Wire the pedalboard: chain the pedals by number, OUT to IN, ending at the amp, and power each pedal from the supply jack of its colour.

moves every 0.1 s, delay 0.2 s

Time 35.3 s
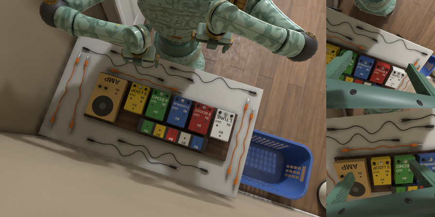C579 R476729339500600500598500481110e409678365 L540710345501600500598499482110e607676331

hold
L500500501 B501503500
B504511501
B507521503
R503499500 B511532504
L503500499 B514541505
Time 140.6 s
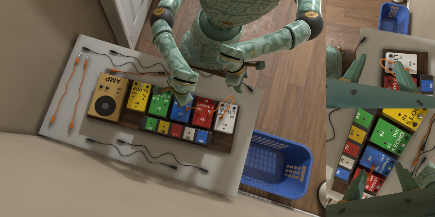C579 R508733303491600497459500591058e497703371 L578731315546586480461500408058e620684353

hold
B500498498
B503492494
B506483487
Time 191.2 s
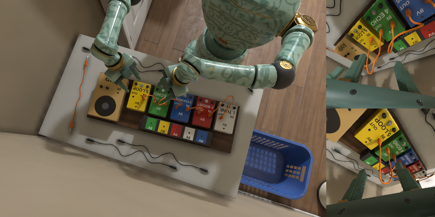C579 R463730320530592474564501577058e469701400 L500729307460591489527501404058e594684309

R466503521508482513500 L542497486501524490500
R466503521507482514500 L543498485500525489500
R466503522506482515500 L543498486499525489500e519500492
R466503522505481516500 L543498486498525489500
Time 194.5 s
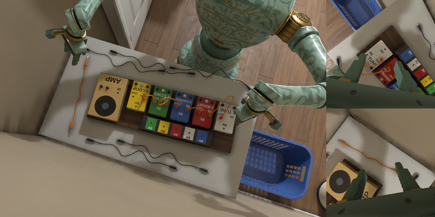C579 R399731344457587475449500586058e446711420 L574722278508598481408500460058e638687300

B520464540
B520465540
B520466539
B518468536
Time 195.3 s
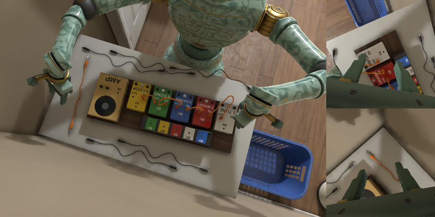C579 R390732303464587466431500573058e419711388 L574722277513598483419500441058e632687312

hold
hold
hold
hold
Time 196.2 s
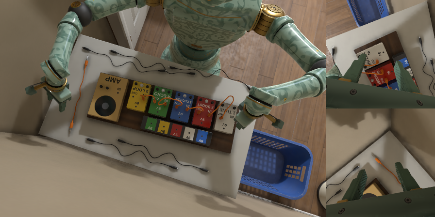C579 R389732299464587465430500571058e417711385 L575722277513598483421500439058e631687313

R494544479487480510500
R495543480486480509500
R496542480485480507500
R496543481485481506500
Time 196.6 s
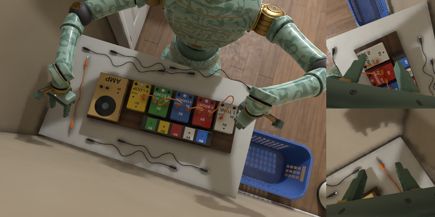C579 R387747292465576446415500553058e414724393 L574722277513598483421500439058e631687313

R496543485487484505500
R497542488490488504500
R499541492493492502500
R499539496496496501500e504514498
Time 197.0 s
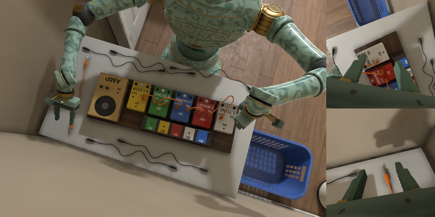C579 R385766284477562425405500530058e414734396 L575722277513598483421500439058e631687313

R499524499498498500500
R500507500499499500500
hold
hold
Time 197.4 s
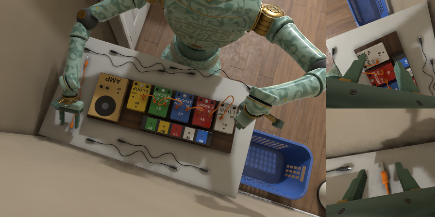C579 R385779282481557420403500524058e415738395 L574722277513598483421500439058e631687313

hold
hold
hold
R500499500
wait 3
R500500501500500500467
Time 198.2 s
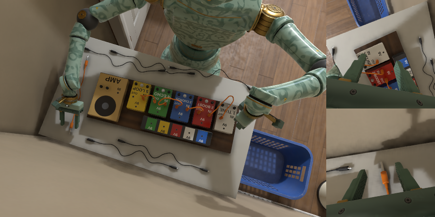C579 R385779282481557420403500524058e415738395 L575722277513598483421500439058e631687313

R499503502
R499504503
R499504503
R499505503
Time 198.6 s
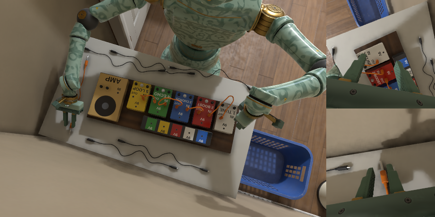C579 R385781283481557420403500524025e415738395 L575722277513598483421500439058e631688313

R499505502
R499504501
R500504500
R500505500
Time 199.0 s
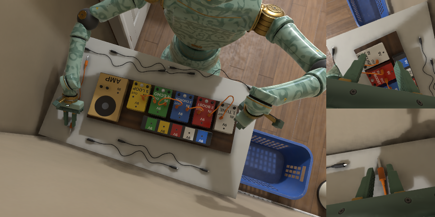C579 R384783284481557420403500524025e416739396 L575722277513598483421500439058e631687313

R500505501
R500505501
R500505501
R501505500
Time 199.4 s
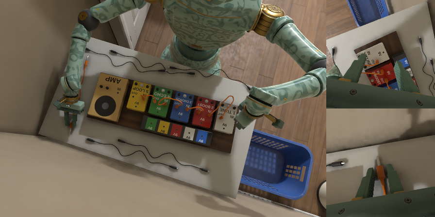C579 R384785284481557420403500524025e416740395 L575722277513598483421500439058e631687313

R501507500500500500475
R500499500
hold
hold
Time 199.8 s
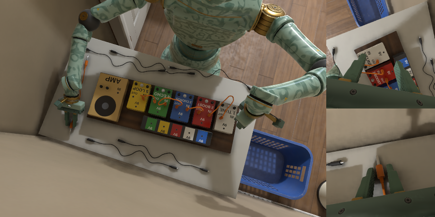C579 R384786284480557420403500524025e416740395 L575722277513598483421500439058e631688313

hold
hold
hold
R509483495501500500500 L500499501
R517467490502499500500 L499499502500499500500
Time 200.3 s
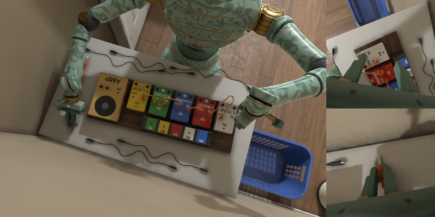C579 R384786284481557420403500524012e416740395 L575722277513598483421500439058e631687313

R517460490502499500500 L496500505501497501500
R514459493502500499500 L491500508502495502500
R510458497502501499500 L485500513503492502500
R507456499502502500500 L480500516503490503500
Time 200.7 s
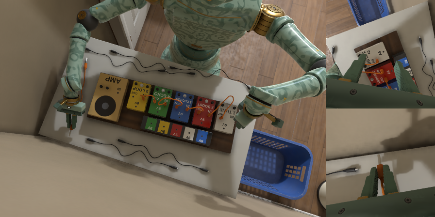C579 R390772279481559422403500523012e415735393 L573722278512598485422500437058e630686313

R505454501501502500500 L478499518504489504500
R505455502501502499500 L477500519504488505500
R505455502502502499500 L477500519504487505500
R505455502502502500500 L477500519503488505500
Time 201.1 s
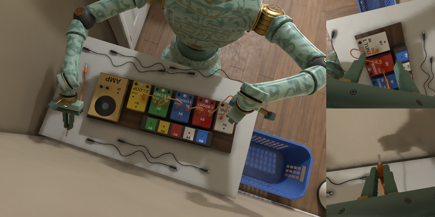C579 R393753279480561424403500526012e415728392 L564722285510599492433500426058e625682313

R505455502501503500500 L477500519503488505500
R505455502501503500500 L477500519503488505500
R505455502502502500500e504478490 L477500519503488505500
R504459502501502500500 L478499518503489505500
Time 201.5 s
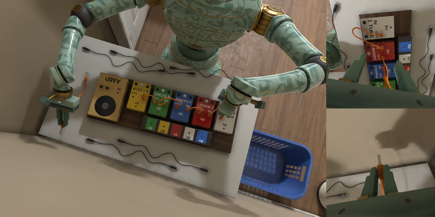C579 R395733279477563426405500530012e415720388 L554723293504600498449500414058e620679313

R503474502 L486499511502493504500
R501491501
R500498500500500500500
hold
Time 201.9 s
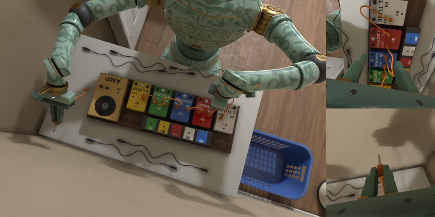C579 R396720280475564427405500532012e416715385 L547723299498600501460500408058e617678313

hold
hold
hold
hold
